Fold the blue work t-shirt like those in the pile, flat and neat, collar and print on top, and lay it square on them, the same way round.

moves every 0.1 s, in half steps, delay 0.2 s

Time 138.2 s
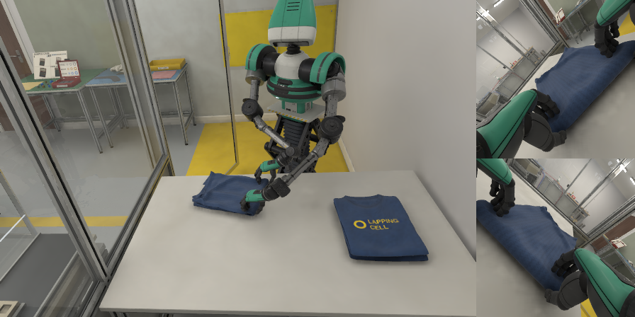C531 R512737575481598506403480511034t515522625i521572626m504571626r488572621l473574609e503665636 L495736528480598507582520447034t515478625i521429625m504428626r487428622l473426609e582659554

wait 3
R499502501 L500502500
R499504501 L500504500
R500504500 L500504503
hold
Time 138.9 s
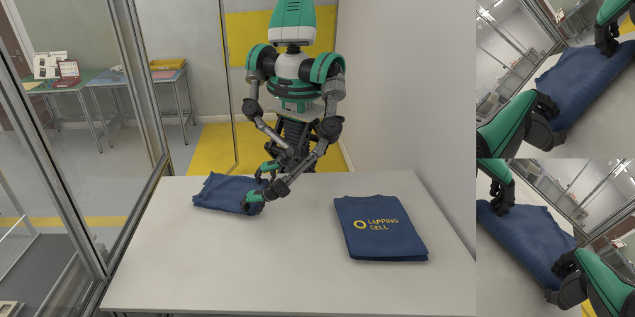C531 R512738576481598507403480511034t515522625i521572626m504571626r488572621l473574609e504665637 L495737528480598507582520447034t515478625i521429625m504428626r487428622l473426609e582659555

hold
hold
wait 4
Re495490491
Re494484487
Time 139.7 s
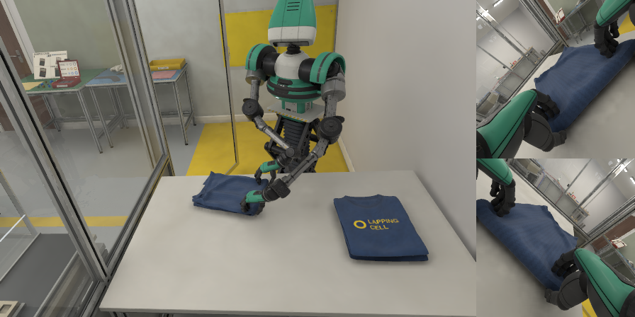C531 R512738576481598507403480511034t515522625i521572626m504571626r488572621l473574609e504665637 L495737528480598507582520447034t515478625i521429625m504428626r487428622l473426609e582659555

R500502500m501500499 L500502500
R500504500 L500504500
hold
Rm500501500
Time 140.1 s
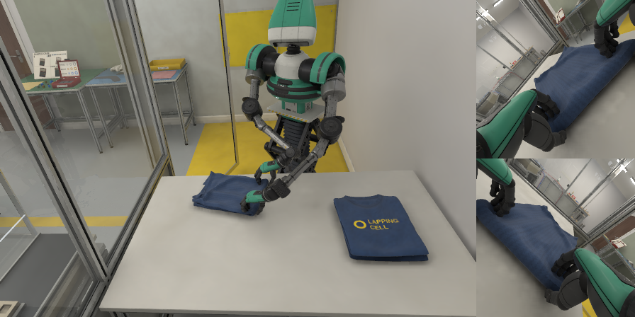C531 R512738576481598507403480511034t515522625i521572626m504571625r488572621l473574609e503663635 L495737528480598507582520447034t515478625i521429625m504428626r487428622l473426609e582660555

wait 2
Rm499500501
Ri500499500 Li501500501m500500499
hold
Re499490490
Re498482486
